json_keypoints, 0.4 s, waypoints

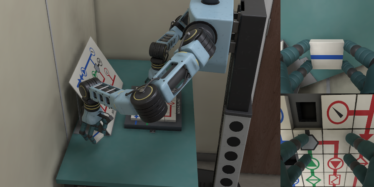R 257 -73 844, 0 0 -100, -99 -13 0, 53, tips 18 -34 131, 19 34 131, -19 34 131, -19 -34 131. L 439 310 865, 1 1 -100, 35 94 1, 43, tips 19 29 130, 19 -30 131, -19 -30 131, -19 29 131. Base. Camera 21 1350 1808, 18 -81 -56, -98 -21 -1
{"right": {"points": [257.0, -72.7, 964.2, 293.1, -67.9, 844.2, 221.2, -77.5, 844.2], "thumb": [18.1, -34.3, 130.7], "index": [18.6, 34.5, 130.9], "middle": [-18.6, 34.4, 131.0], "ring": [-18.6, -34.2, 130.8]}, "left": {"points": [437.8, 309.6, 984.8, 449.5, 339.7, 865.1, 427.8, 281.0, 864.6], "thumb": [18.5, 28.6, 130.5], "index": [18.6, -30.2, 130.9], "middle": [-18.6, -29.8, 130.9], "ring": [-18.6, 29.1, 130.6]}, "base": [0.0, 0.0, 0.000]}

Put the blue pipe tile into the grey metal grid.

{"right": {"points": [266.8, -72.5, 948.5, 303.5, -67.6, 828.5, 230.7, -77.2, 828.4], "thumb": [18.1, -34.5, 130.7], "index": [18.6, 34.9, 130.9], "middle": [-18.6, 34.6, 131.0], "ring": [-18.6, -34.6, 130.8]}, "left": {"points": [381.0, 265.2, 984.8, 400.0, 278.8, 864.7, 360.5, 251.7, 864.9], "thumb": [18.5, 12.7, 126.2], "index": [18.6, -3.9, 123.1], "middle": [-18.6, -4.6, 123.2], "ring": [-18.6, 5.2, 123.0]}, "base": [-0.1, 0.0, 0.000]}
